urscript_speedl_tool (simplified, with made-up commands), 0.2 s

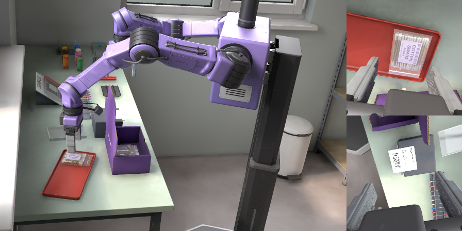R -126 748 1773, 1 100 -7, -97 0 -24, 94. L -257 928 1514, 4 100 -1, 5 0 100, 78. Base. Camera 1011, 5 46 89, 99 -11 0

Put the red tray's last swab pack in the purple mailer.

right: speedl(in_tool([0.000, 0.000, 0.000, 0.00, 0.00, 0.00]), a=5)
right: rq_move(0)
left: speedl(in_tool([0.000, 0.000, 0.006, 0.00, 0.00, 0.00]), a=5)
left: rq_move(42)
set_base([0.000, 0.000, 0.00])
